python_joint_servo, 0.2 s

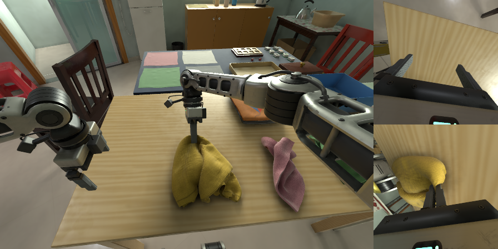R joints 79 7 -98 47 -71 100 -49, 458 -68 807, -52 1 -85, 85 -1 -52, 4. L joints 77 59 -86 124 80 -88 -26, 356 218 851, 0 0 -100, 100 -1 0, 109. Torso joints 359. Base. Head -6 46. Camera 120 -8 1234, 69 -7 -72, -10 -99 0
right.servo_j([1.387, 0.119, -1.717, 0.818, -1.232, 1.739, -0.860])
right.gripper.move(0.004)
left.servo_j([1.338, 1.038, -1.500, 2.164, 1.399, -1.532, -0.458])
left.gripper.move(0.109)
torso.move(0.359)
base.move(0.000, 0.000, 0.000)
head.move(-0.101, 0.798)

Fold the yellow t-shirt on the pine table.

right.servo_j([1.371, 0.070, -1.724, 0.715, -1.237, 1.759, -0.912])
right.gripper.move(0.000)
